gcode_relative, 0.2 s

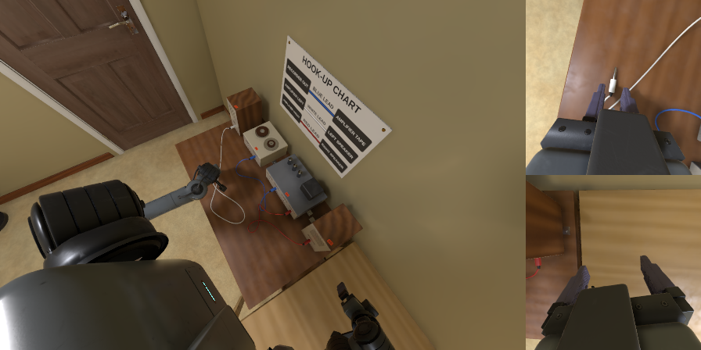R 337 -268 141, 34 0 -94, 1 -100 0, 94. L 242 497 64, 6 48 -88, 99 -13 0, 30. Base. Head 49 66. Camera 199 45 865, 27 31 -91, 75 -66 0

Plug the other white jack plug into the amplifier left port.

T2 G91 G1 X1.1 Y4.5 Z-21.4 A0.0 B0.0 C-0.5 S30.4
